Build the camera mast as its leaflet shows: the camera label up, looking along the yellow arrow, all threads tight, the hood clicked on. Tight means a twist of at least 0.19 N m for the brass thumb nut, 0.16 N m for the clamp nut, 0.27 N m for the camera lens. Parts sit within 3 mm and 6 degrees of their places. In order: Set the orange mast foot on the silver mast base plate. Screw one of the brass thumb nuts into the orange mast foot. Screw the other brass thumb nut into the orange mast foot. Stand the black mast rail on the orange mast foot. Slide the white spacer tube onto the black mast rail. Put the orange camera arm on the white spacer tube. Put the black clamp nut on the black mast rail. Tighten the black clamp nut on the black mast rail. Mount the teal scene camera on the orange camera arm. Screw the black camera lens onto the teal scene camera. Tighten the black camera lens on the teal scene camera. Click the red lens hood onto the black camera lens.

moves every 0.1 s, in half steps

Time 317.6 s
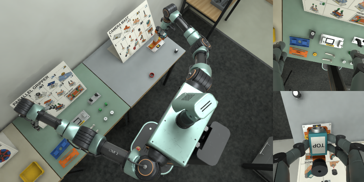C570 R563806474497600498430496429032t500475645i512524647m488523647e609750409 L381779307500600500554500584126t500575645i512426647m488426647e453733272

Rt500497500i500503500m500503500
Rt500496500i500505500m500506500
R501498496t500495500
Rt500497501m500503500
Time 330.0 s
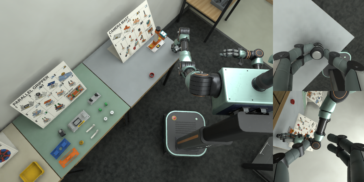C570 R665793426400500503499403474035t500473645i512525646m488526646e720793345 L598848465501600500599499483018t500517644i512482646m488482646e593777387

L501462496
L506442491500500492500
L514428482500502482500
L525426467500502463500
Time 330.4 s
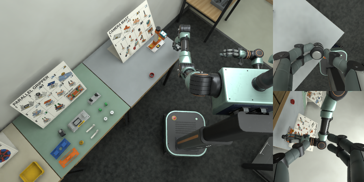C570 R666793426400500503499403474035t500473645i512525646m488526646e720793345 L600837464507600500598493483018t500517644i512482646m488482646e592779384

L539430451497504446500
L546436444497506438500
L549436443498506432500
L551436441498504430500
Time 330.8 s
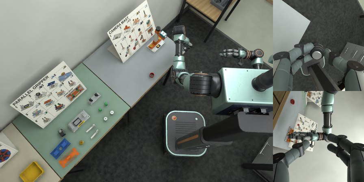C570 R665793426400500503499403474035t500473645i512525646m488526646e720793345 L611822453549587499585452479018t500517644i512482646m488482646e582785375

L551438441500504433500
L554438440500504431500
L553438442500504433500
L556438440500504431500
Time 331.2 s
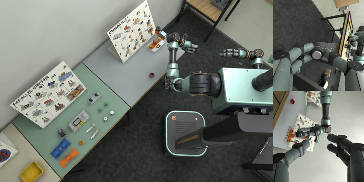C570 R665793426400500503499403474035t500473645i512525646m488526646e720793345 L624808440585553497551417476018t500517644i512482646m488482646e573789363

L555440442500502431500
L556444446500500434500
L555450454499500445500
L556466469502500464500
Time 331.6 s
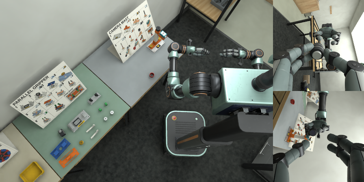C570 R665793426400500503499403474035t500473645i512525646m488526646e720793345 L636795429600509497508404475018t500517644i512482646m488482646e576793351

L553482481500500480500
L543492491
L528498496500500498500
L513498499
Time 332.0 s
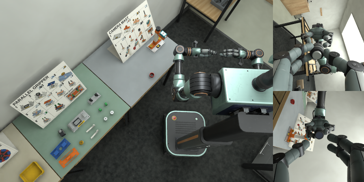C570 R666793426400500503499403474035t500473645i512525646m488526646e720793345 L646792427600500497499403474018t500517644i512482646m488482646e585794349

L502500498
R498498498
hold
Lt500474487m500524489
hold
R498498498
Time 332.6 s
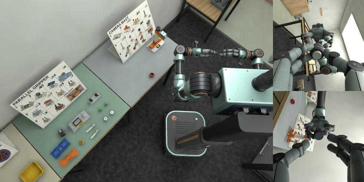C570 R665793426400500503499403474035t500473645i512525646m488526646e720793345 L646792427600500497499403474018t500517645i512482646m488482646e585794349

R490498498
R480498500500500498500
R467498499499500496500
R459498500499500496500
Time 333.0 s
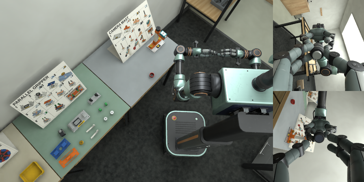C570 R660793426400502503497403475035t500473645i512525646m488526646e717794345 L646792427600500497499403474018t500517645i512482646m488482646e585794349

R461498500501500496500
R467498499
R478498497
R488498498
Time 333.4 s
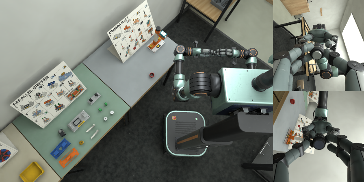C570 R654793427400503503496403474035t500473645i512525646m488526646e710794345 L646792427600500497499403474018t500517645i512482646m488482646e585794349

hold
hold
Rt500503500i500497500m500496500
Ri500496500m500495500
Rt500504500
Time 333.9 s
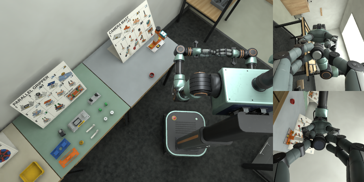C570 R654793427400503503496403474030t500476645i512523646m488522646e709794345 L646792427600500497499403474018t500517645i512482646m488482646e585794349

Rt500504500i500496500m500495500
Ri500496500m500495500
Rt500503500i500496500m500495500
Rt500503500i500496500m500495500
Rt500499501i500496501m500501500
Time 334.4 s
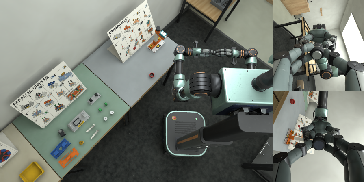C570 R654793427400503503496403474022t500479645i512518647m488518647e709794345 L646792427600500497499403474018t500517645i512482646m488482646e585794349

Rt500504499i500497499m500496498
Rt500516494i500489496m500487495
Rt500521491i500486494m500483494
Ri500486494m500484494
Rt500519492i500485494m500483494
Rt500519492
hold
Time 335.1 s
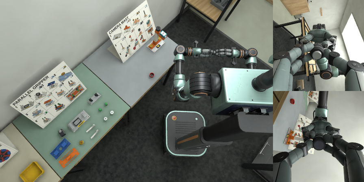C570 R654793427400503503496403474018t500481645i512517646m488516646e709794345 L646792427600500497499403474019t500518645i512482646m488481646e585794349

Rm500484494
hold
Lt500480491i500517493m500518492
Lt500493498i500506498m500507498
Lt500501500i500499500m500499500
Lt500502500i500498500m500498500
Lt500503500i500497500m500497500
Lt500504500i500497500m500496500
Lt500506500i500494500m500495500
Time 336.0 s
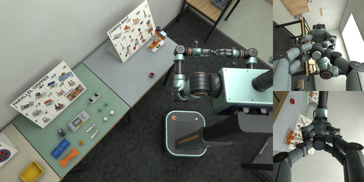C570 R654793427400503503496403474018t500481645i512517646m488516646e709794345 L646792427600500497499403474027t500522645i512478646m488477647e585794349

Li500496500
R498498498 Lt500504500m500498500
hold
hold
hold
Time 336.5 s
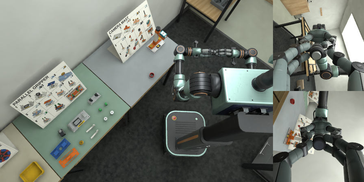C570 R653793427400503503496403474018t500481645i512517646m488516646e709794345 L646792427600500497499403474035t500526645i512475646m488475647e585794349

R509498498 L486498497
R521498496 L470498498
R533496497 L451500500
R540496496 L438500501
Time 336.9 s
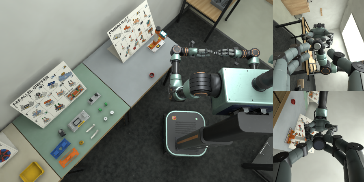C570 R659793426400503503496403474018t500481645i512517646m488516646e713794345 L638792427600500497499403474035t500527645i512475646m488475647e579794349

R535498497 L430498502
R523498497 L433498500
R513498497 L445498501
L464498498
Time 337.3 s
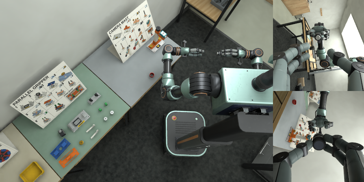C570 R663793426400503503496403474018t500481645i512517646m488516646e719793345 L625792427600500497499403474035t500527645i512475646m488475647e567791349

R500498498 L484498499
hold
hold
L500498498
hold
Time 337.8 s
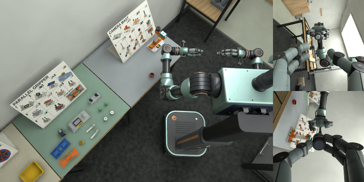C570 R664793426400503503496403474018t500481645i512517646m488516646e719793345 L624792427600500497499403474035t500527645i512475646m488475647e565791350

B498505506
B494514518
B490523530
L487498493500500498500 B486532541
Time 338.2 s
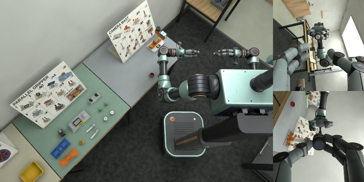C570 R654793425400503498498403474018t500481645i512517646m488516646e712793346 L614792424600501502501403474035t500527645i512475646m488475647e558791343

B482540552
B479545559
B476550567
B475554572
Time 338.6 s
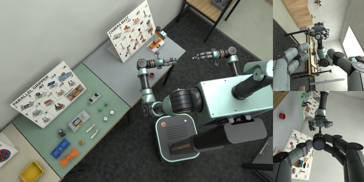C570 R613793415402503480502403474018t500481645i512517646m488516646e686793348 L574792407598500520505403475035t500527645i512475646m488475647e535791317

B474555574
B473555575
B473555575
B475553572
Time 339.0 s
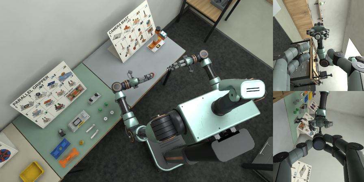C570 R567793393409503459508403475018t500481645i512517646m488516646e653793344 L531792376591500541510403477035t500527645i512475646m488475647e513791280

B477549565
B480542556
L507498504 B484536548
B488528538
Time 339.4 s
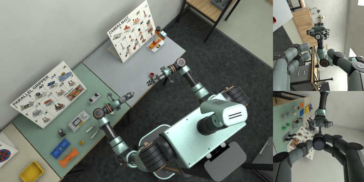C570 R535793368418503443512403477018t500481645i512517646m488516646e629793336 L502792345582500557514403479035t500527645i512475646m488475647e502791248

B492518524
B496509512
hold
hold
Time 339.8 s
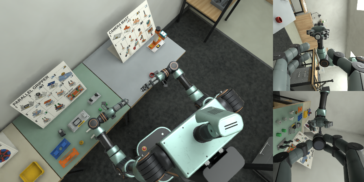C570 R528793361421503439513403478018t500481645i512517646m488516646e623793334 L496792336579500561515403479035t500527645i512475646m488475647e501791240

hold
hold
hold
hold
